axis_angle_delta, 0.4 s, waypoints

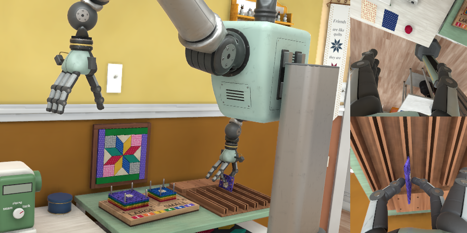R 439 -525 80, 1 4 -100, 28 96 4, 12, tips 0 -16 145, 23 102 129, 0 14 147, -23 102 129. L 341 443 484, 0 0 -100, 0 -100 0, 126, tips 0 76 145, 23 -74 147, 0 -74 147, -23 -74 147. Base. Camera -561 1167 635, 61 -78 -14, -77 -63 8

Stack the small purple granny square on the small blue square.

right position: 0.0 0.1 -0.2; rotation: -0.40 -0.74 -0.54 0.2; gripper: 0.0; thumb: 0.0 0.6 0.0; index: 0.0 0.0 0.0; middle: 0.0 -0.7 0.0; ring: 0.0 0.0 0.0
left position: 0.0 0.1 0.0; rotation: -0.07 -0.99 -0.12 0.1
base: 0.0 0.0 0.0
